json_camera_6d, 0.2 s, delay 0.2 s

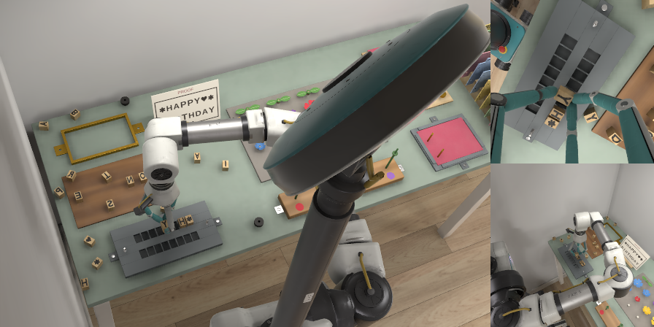R -214 146 1639, -9 52 85, -40 -80 45, 16, tips 0 -31 201, 6 3 200, -6 3 200. Base. Camera 1572, 11 -50 -86
{"arm": {"position": [-0.214, 0.146, 1.639], "rotation": [-0.911, 0.298, -0.284, -0.401, -0.797, 0.451], "gripper": 0.016, "thumb": [0.000, -0.031, 0.201], "index": [0.006, 0.003, 0.200], "middle": [-0.006, 0.003, 0.200]}, "base": [0.000, 0.000, 0.000]}

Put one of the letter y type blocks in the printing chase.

{"arm": {"position": [-0.247, 0.155, 1.647], "rotation": [-0.912, 0.294, -0.288, -0.399, -0.801, 0.447], "gripper": 0.001, "thumb": [0.000, -0.026, 0.200], "index": [0.004, -0.002, 0.198], "middle": [-0.004, -0.001, 0.199]}, "base": [0.000, 0.000, 0.000]}
